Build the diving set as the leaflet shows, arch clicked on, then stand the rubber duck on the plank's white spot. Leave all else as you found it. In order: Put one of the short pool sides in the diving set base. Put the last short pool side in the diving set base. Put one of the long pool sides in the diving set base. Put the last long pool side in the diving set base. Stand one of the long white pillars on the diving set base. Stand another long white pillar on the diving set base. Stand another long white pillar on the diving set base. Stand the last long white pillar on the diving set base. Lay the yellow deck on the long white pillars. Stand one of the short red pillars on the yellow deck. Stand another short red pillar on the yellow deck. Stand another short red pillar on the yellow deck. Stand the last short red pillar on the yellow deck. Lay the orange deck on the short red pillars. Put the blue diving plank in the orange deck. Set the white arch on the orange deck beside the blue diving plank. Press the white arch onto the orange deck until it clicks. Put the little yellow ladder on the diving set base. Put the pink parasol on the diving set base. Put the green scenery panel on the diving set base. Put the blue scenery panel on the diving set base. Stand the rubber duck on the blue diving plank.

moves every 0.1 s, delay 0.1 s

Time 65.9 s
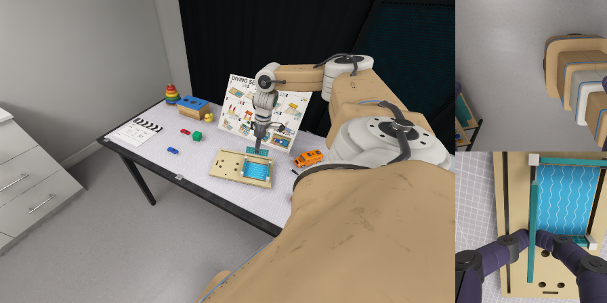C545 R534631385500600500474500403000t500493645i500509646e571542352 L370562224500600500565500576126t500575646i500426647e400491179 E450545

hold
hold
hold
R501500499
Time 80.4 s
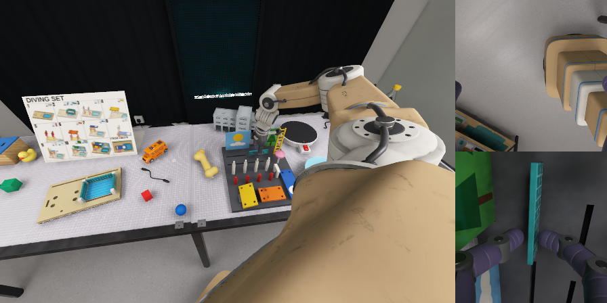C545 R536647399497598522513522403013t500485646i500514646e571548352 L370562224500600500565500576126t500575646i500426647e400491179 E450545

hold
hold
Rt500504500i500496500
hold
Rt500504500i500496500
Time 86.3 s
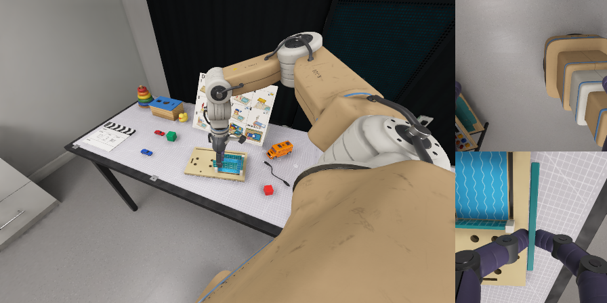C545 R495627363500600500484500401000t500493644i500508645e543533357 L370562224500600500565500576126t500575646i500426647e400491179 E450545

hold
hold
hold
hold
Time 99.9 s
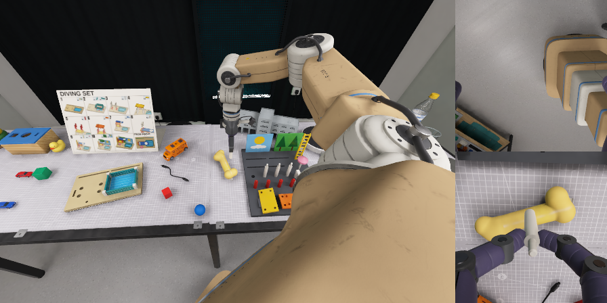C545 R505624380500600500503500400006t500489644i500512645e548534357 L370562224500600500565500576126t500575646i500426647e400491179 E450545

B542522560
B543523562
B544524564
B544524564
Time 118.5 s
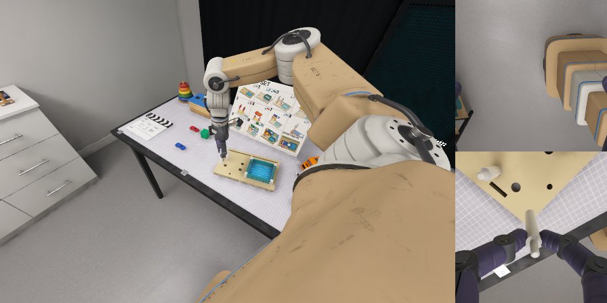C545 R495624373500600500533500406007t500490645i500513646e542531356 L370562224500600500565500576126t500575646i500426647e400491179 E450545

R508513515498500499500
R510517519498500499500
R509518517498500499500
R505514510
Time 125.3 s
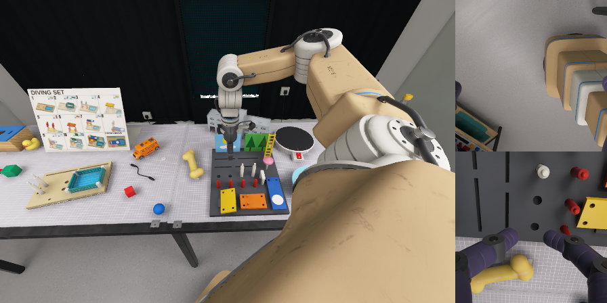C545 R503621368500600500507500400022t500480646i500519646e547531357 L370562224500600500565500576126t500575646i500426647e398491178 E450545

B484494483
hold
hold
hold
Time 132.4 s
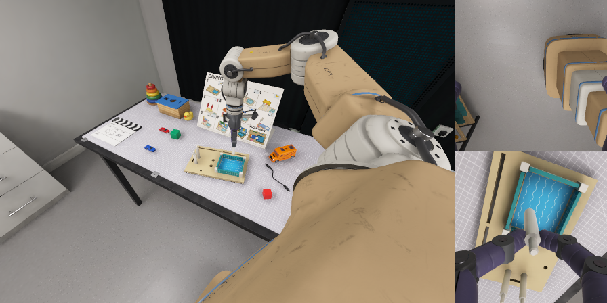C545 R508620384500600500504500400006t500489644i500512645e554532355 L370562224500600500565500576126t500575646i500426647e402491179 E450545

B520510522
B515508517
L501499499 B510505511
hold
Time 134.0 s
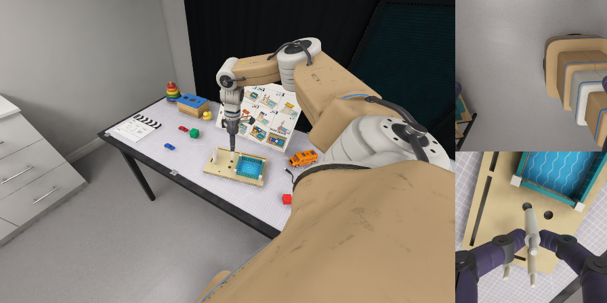C545 R506630386502600497503497400006t500489644i500512645e544536357 L370562224500600500565500576126t500575646i500426647e400491179 E450545

R501511500
R501507498
R500505498501500500500
hold
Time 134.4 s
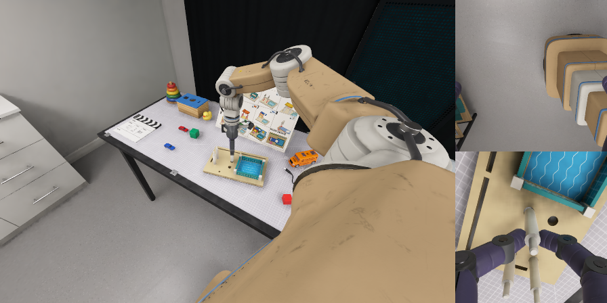C545 R506635387502600496503496400006t500489644i500512645e541540357 L370562224500600500565500576126t500575646i500426647e400491178 E450545

hold
R501498499
hold
Rt500528483i500456467
R501499499
R501501499
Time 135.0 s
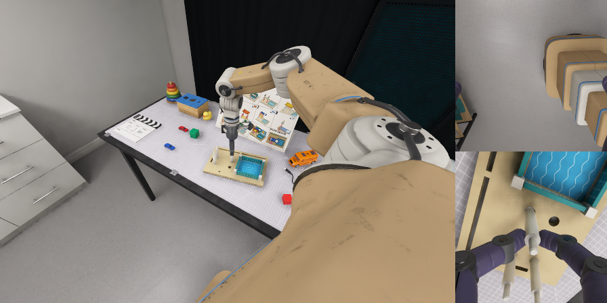C545 R506635387502600496503496400006t500489644i500512645e541540357 L370562224500600500565500576126t500575646i500426647e400491179 E450545

R501501499
R501501499
R500502498
R500503498
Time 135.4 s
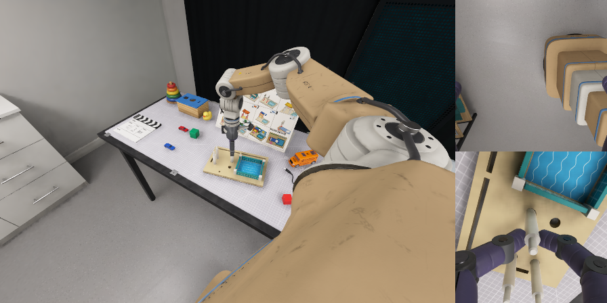C545 R507636387502600496503496400006t500489644i500512645e541541357 L370562224500600500565500576126t500575646i500426647e400491179 E450545

R500503499
R500503499
R501503498
R501502498
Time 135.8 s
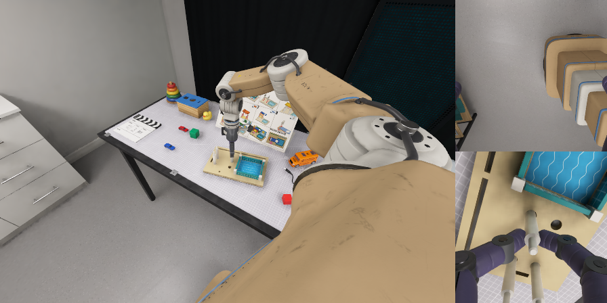C545 R506639387502600496503496400006t500489644i500512645e540542357 L370562224500600500565500576126t500575646i500426647e400491179 E450545

R501501499
hold
hold
R501499499
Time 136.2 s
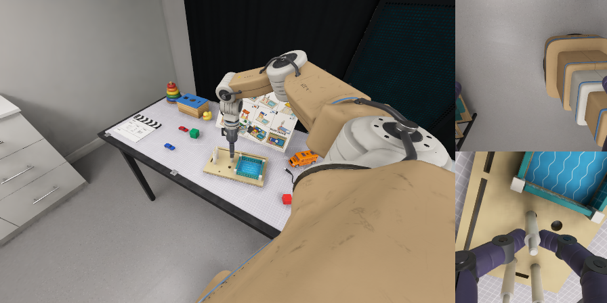C545 R506639387502600496503496400006t500489644i500512645e540543357 L370562224500600500565500576126t500575646i500426647e400491179 E450545

hold
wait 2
R501498499
hold
hold
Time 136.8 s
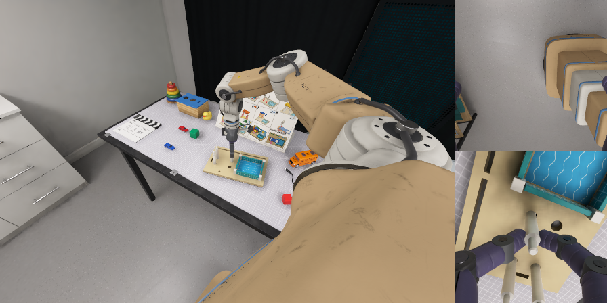C545 R506639387502600496503496400006t500489644i500512645e540542357 L370562224500600500565500576126t500575646i500426647e400491179 E450545

hold
Rt500527484i500458469
Rt500514494i500477489
Rt500499500i500500501
Rt500498500i500502500
Rt500496500i500504500
hold
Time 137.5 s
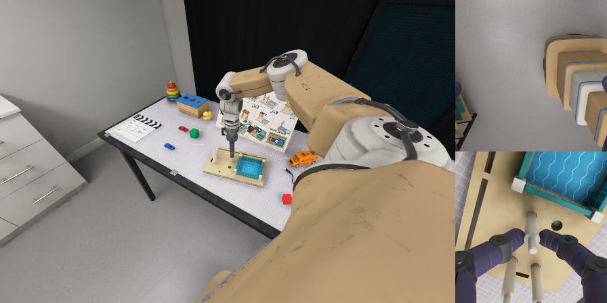C545 R507639387502600496503496400011t500486645i500514646e540542357 L370562224500600500565500576126t500575646i500426647e400491179 E450545

R500499498
Rt500498500i500502500
Rt500498500i500502500
R501492499t500497501
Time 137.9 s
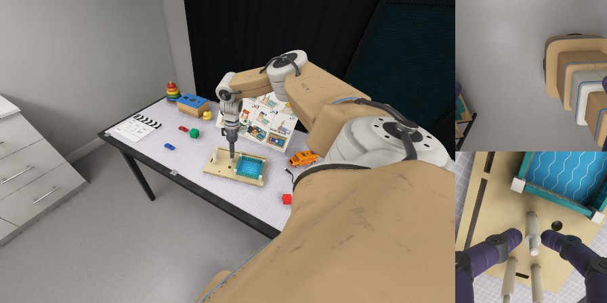C545 R506639387502600496503496400017t500483645i500517646e540542357 L370562224500600500565500576126t500575646i500426647e400491179 E450545

R501483499i500502501
R500471497
R500460495
R499461485501499500500
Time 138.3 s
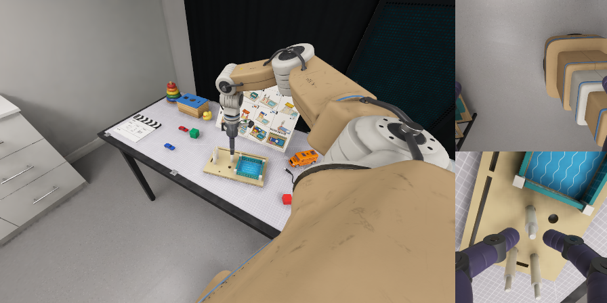C545 R506631387502600497503497400021t500481646i500519647e542539357 L370562224500600500565500576126t500575646i500426647e400491178 E450545

R497469471502498500500e517481499
R497483463502498501500e515485498
R497493463e510494499
R498499470500499500500
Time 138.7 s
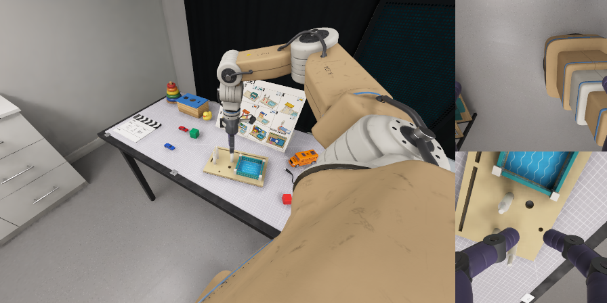C545 R505620375500600500506500400022t500481646i500519647e550531356 L370562224500600500565500576126t500575646i500426647e400491179 E450545

R498500479500499500500
R499500487
hold
hold
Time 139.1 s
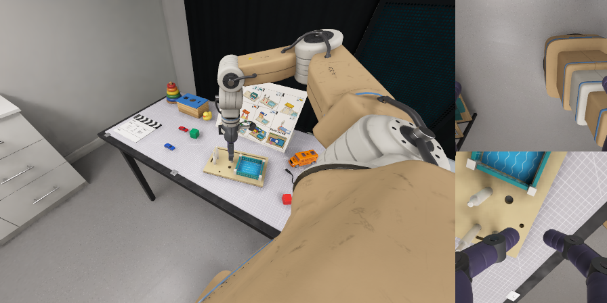C545 R504621368500600500506500400022t500481646i500519647e552532356 L370562224500600500565500576126t500575646i500426647e400491179 E450545

hold
hold
R500498498
hold
R499498499
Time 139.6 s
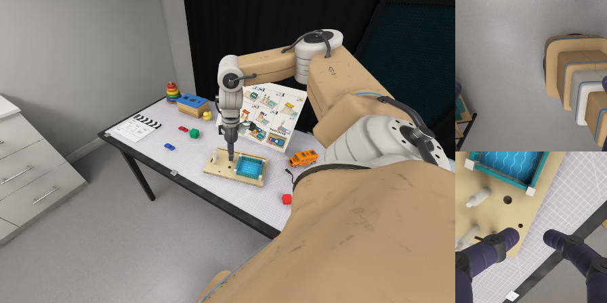C545 R504621368500600500506500400022t500481646i500519647e552532356 L370562224500600500565500576126t500575646i500426647e400491179 E450545

hold
hold
hold
B498499498
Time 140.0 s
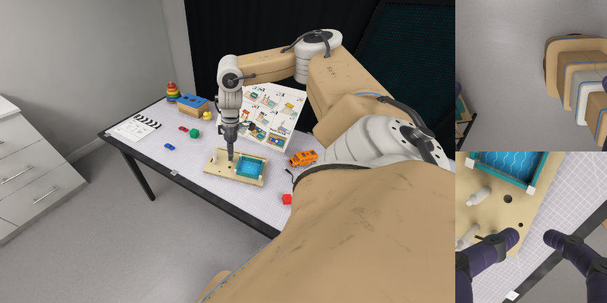C545 R504621368500600500506500400022t500481646i500519647e552532356 L370562224500600500565500576126t500575646i500426647e400491179 E450545

B492496492
B483492484
B474489477
B466485469
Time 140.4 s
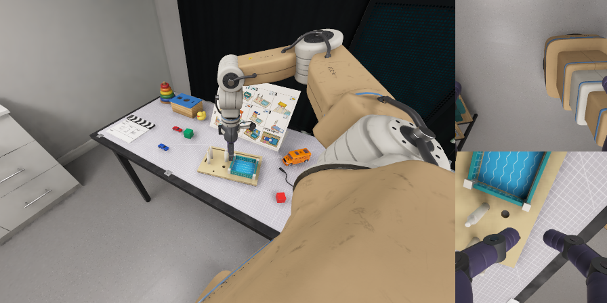C545 R505621368501600500506500400022t500481646i500519647e551532357 L371562224501600500565500576126t500575646i500426647e400491177 E450545

B459482462
B451479456
B446477451
B440475445
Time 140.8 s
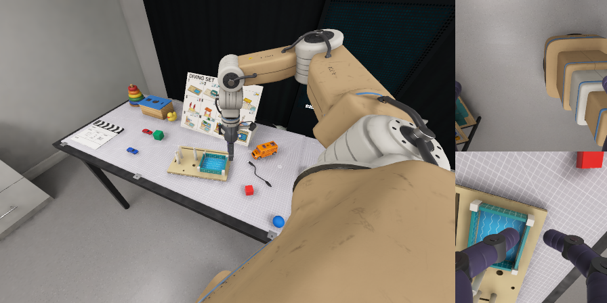C545 R505621368501600500506500400022t500481646i500519647e547532358 L371562224500600500565500576126t500575646i500426647e399491176 E450545

B438475444
B435474441
B434473440
B434472440
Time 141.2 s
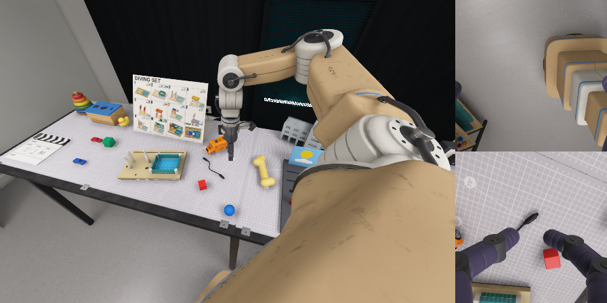C545 R504621368500600500506500400022t500481646i500519647e545532358 L370562224500600500565500576126t500575646i500426647e398491177 E450545

B437474443
B440475445
B442476447
B448478452
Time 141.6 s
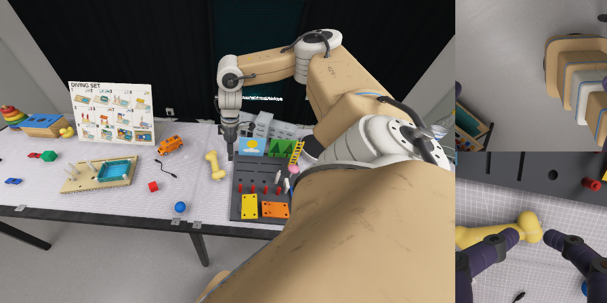C545 R504621368500600500506500400022t500481646i500519647e551532356 L370562224500600500565500576126t500575646i500426647e400491178 E450545

B455481459
B461483464
B470487472
B478490480
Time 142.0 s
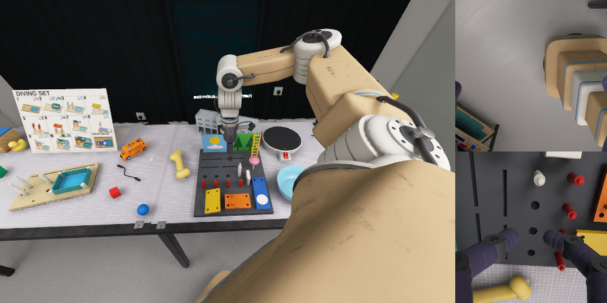C545 R503621368500600500506500400022t500481646i500519647e547532357 L370562224500600500565500576126t500575646i500426647e398491178 E450545

B487494488
hold
hold
hold
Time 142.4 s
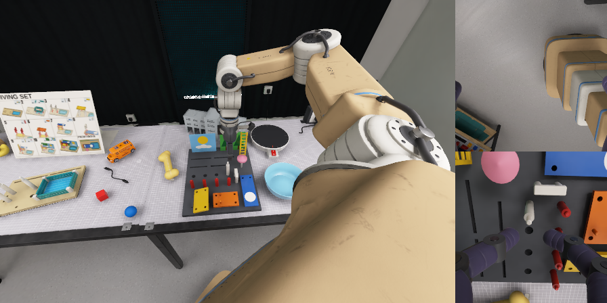C545 R503621368500600500506500400022t500481646i500519647e550532356 L369562224500600500565500576126t500575646i500426647e399491179 E450545

hold
R503498498
hold
hold
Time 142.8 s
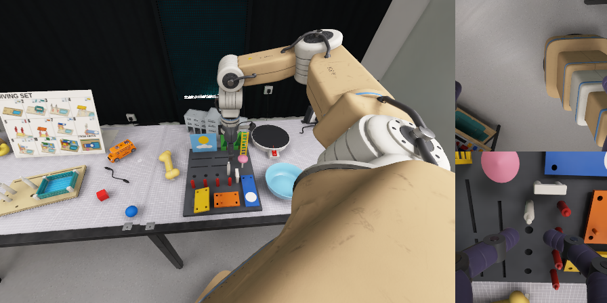C545 R504621368500600500506500400022t500481646i500519647e552532356 L370562224500600500565500576126t500575646i500426647e400491179 E450545

R499507499
R498517500500499500500
R498525500
R499529500
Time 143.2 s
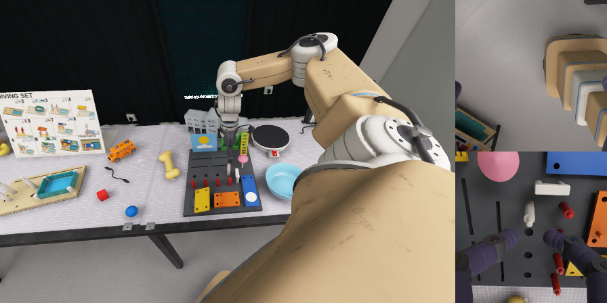C545 R503626368501600500507500400022t500481646i500519647e551533357 L370562224500600500565500576126t500575646i500426647e400491179 E450545

R500525499
R500520499
R500513499
R500509499
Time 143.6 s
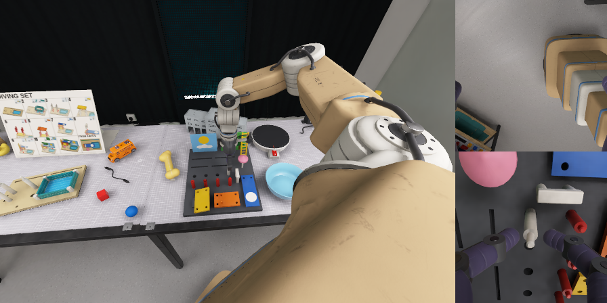C545 R503637368501600500507500400022t500481646i500519647e548539357 L370562224500600500565500576126t500575646i500426647e400491179 E450545

hold
hold
hold
Rt500505500i500494500
R501499499
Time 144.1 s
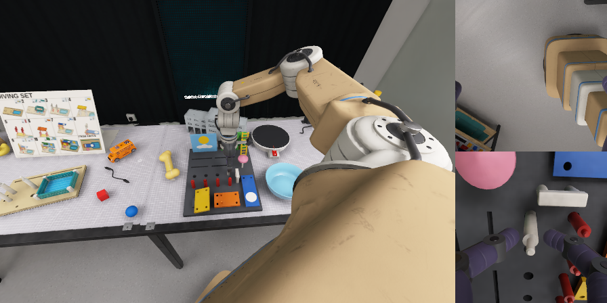C545 R503639368500600500507500400022t500481646i500519647e547540357 L370562224500600500565500576126t500575646i500426647e400491179 E450545

Rt500505500i500494499
Rt500505500i500494499
Rt500505498i500491497
Rt500517491i500473486
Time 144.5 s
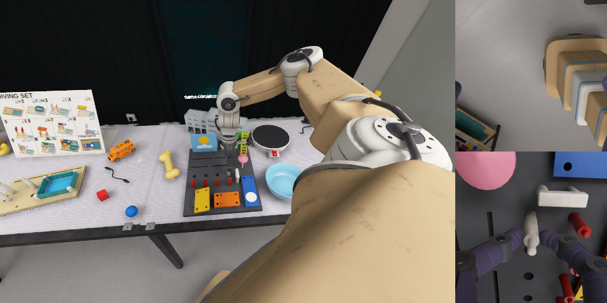C545 R503639368500600500507500400011t500486646i500514647e547540357 L370562224500600500565500576126t500575646i500426647e400491179 E450545

Rt500528483i500459472
Rt500531480i500456466
Rt500528483i500458470
R500498499t500522488i500465479
Rt500517492i500473485
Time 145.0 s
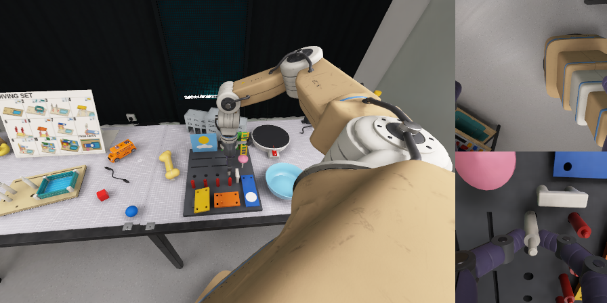C545 R503639368500600500507500400006t500489645i500512646e547540357 L370562224500600500565500576126t500575646i500426647e400491179 E450545

Rt500513494i500478489
hold
R500494499
R500485499
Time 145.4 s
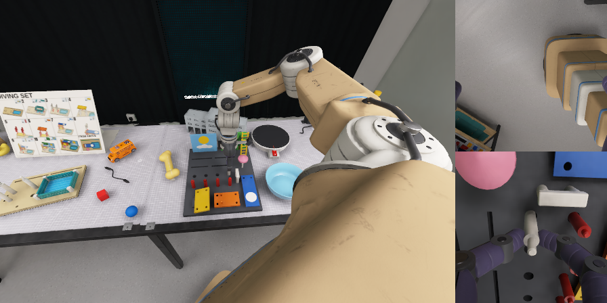C545 R503639368500600500507500400008t500488645i500512646e547540357 L370562224500600500565500576126t500575646i500426647e400491179 E450545

R501475504500497500500
R503467513500491500500
R504464519500487500500t500516493i500475488
R504463522500485500500t500519491i500471484
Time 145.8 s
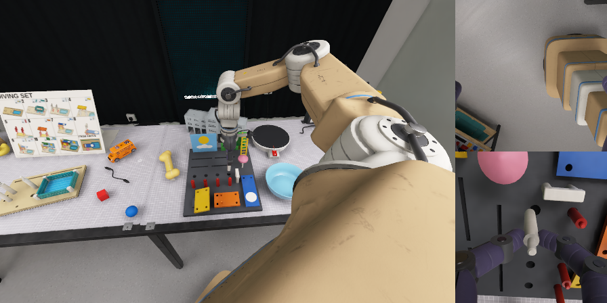C545 R503630371500600500513500401008t500488645i500512646e549536357 L370562224500600500565500576126t500575646i500426647e400491179 E450545

R504471519500487499500t500522488i500467480e495484499
R503478514500491499500t500525486i500463476e493487499
R501486508500495500500i500464477e494492499
Rt500519491i500471484
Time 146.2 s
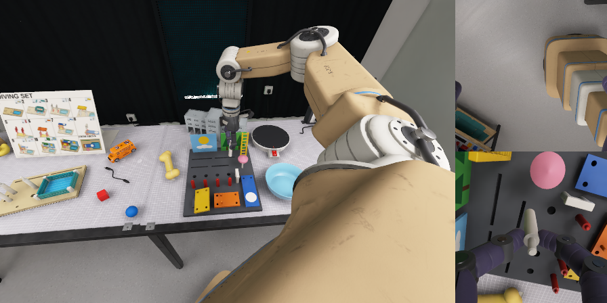C545 R505618380500600500531500405007t500488645i500511646e549530356 L370562224500600500565500576126t500575646i500426647e400491179 E450545

R500497499501499500500t500514494i500478489
hold
R501499499
B501500501
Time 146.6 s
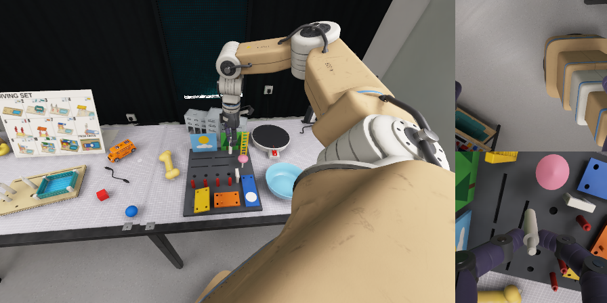C545 R505616380500600500533500406007t500488645i500511646e549528356 L370562224500600500565500576126t500575646i500426647e400491179 E450545

B504502504
B509504509
R499498498 B514506515
B518508520
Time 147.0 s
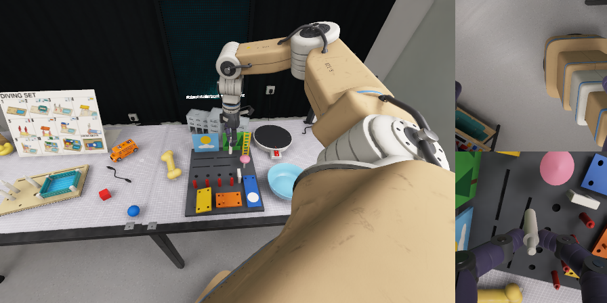C545 R504616381500600500533500406007t500487645i500511646e548529356 L370561224500600500565500576126t500575646i500426647e399491179 E450545

B523510525
B527512530
B531514534
B535516538
